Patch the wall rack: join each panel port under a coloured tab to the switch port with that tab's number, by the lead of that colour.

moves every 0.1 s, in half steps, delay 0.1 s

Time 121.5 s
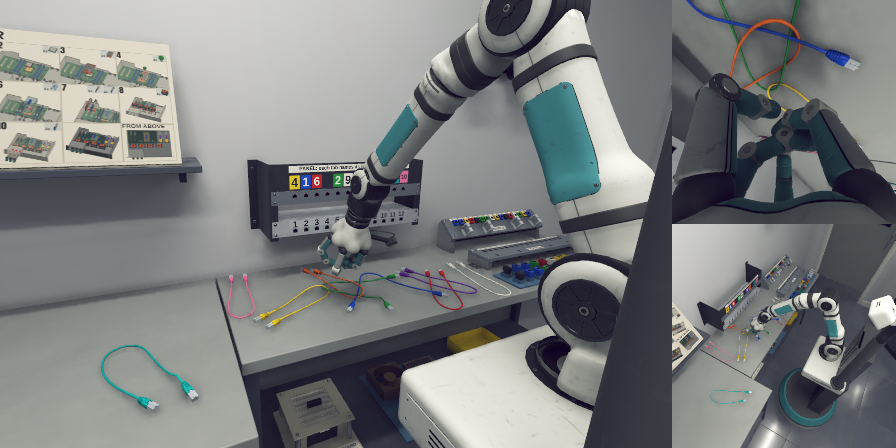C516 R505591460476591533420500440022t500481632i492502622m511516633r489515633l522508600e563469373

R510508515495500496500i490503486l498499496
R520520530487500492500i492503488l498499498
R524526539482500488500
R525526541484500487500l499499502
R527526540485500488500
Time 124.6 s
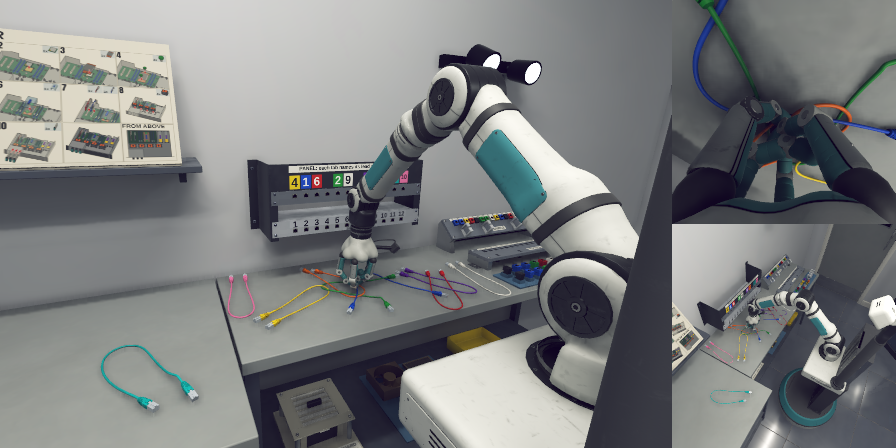C516 R518613482496600505420500440001t500499635i486504615m507510636r494510637l521508590e555491403

Rt500524477
hold
Rt500519483m495490494r505490492
Rt500519482
R501508497t500519481r505489492
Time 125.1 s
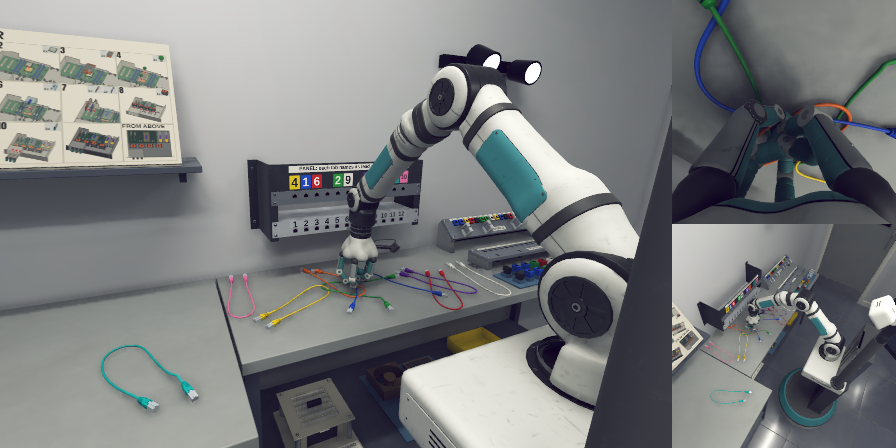C516 R518613482496600505420500440003t500502637i486505615m506511637r494512638l521508590e555491403

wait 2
Rt500519483
Rt500519484
R501510497499500498500
Rt500519483r505489492
Rm495490493
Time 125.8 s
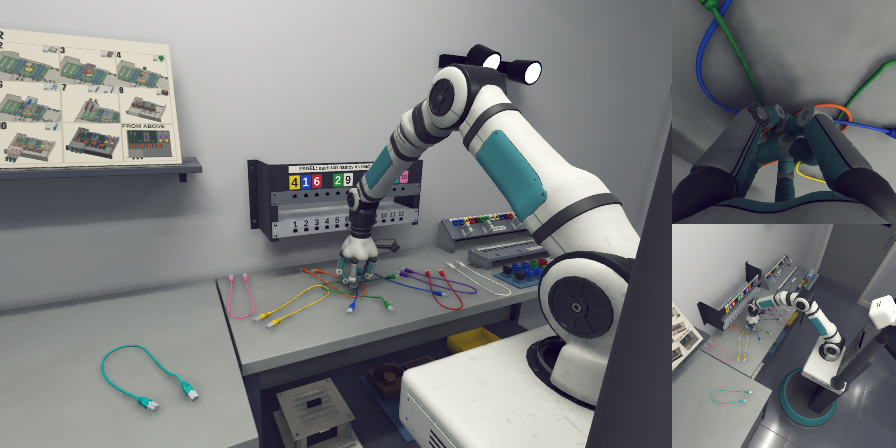C516 R518613482497600504420500440005t500503638i486505615m506512637r494513639l521508590e555491403

hold
Rt500518482
Rt500518481m496490494
Rt500519480
Rr504488492
Rt500518483
R497512495t500518484
hold
Rr504489493
hold
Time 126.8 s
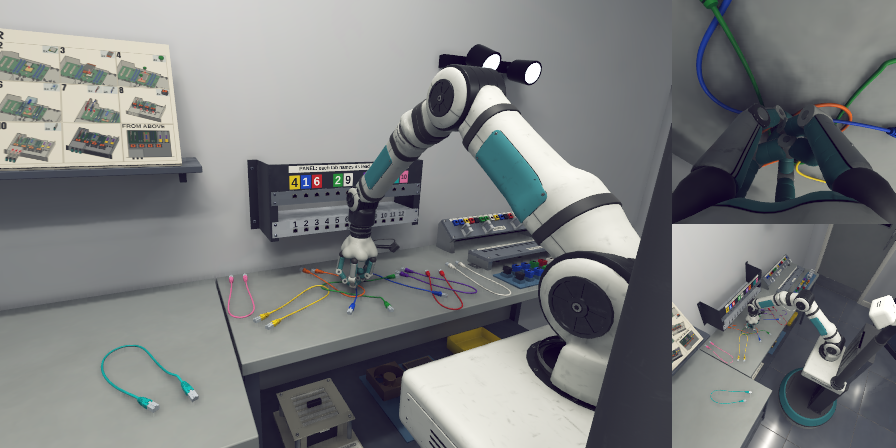C516 R518613482497600504420500440007t500504638i486505615m506513637r494514639l521508590e555492404

Rt500517483
Rt500518482
Rt500518481
hold
Rt500517484
hold
R499514496
hold
hold
Rt500517483
Rt500517482
Rt500518481
R498514494
Rt500517484
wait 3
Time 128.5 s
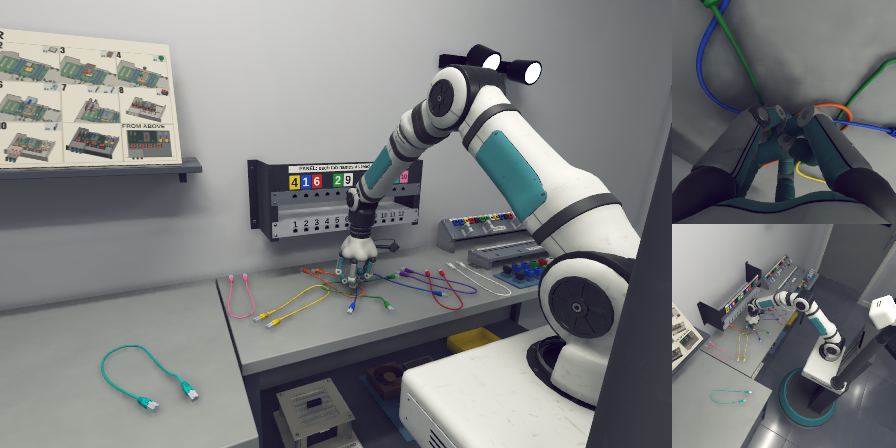C516 R518613482497600504420500440007t500505637i486505615m506513637r494514639l521508589e555492404

R498516494
Rt500517483
Rt500518482
Rt500518481
hold
Rt500517484
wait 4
R498514494t500517483
R498510494t500518482
R498506494t500518481
R498500494
R499490496t500517484
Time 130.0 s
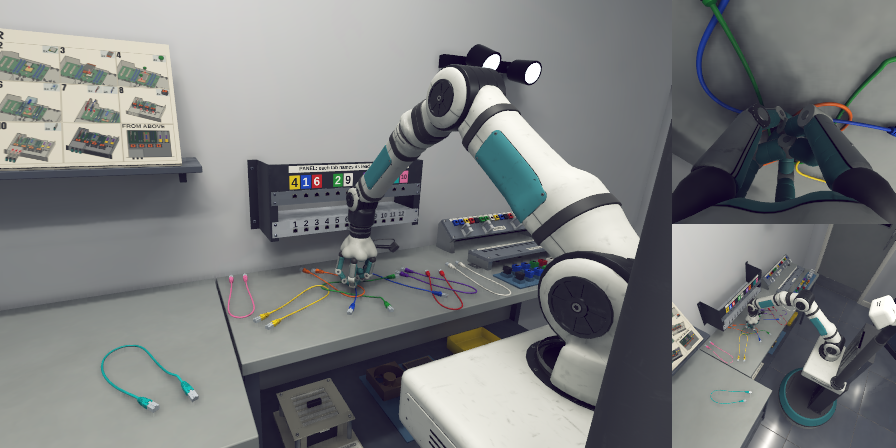C516 R518613482497600504420500440007t500504637i486505615m506513637r494515639l521508589e555491403

R502478496500502500500m496490494
R504466492
R507462488501504502500
R508456480505506504500
R513454472508508504500
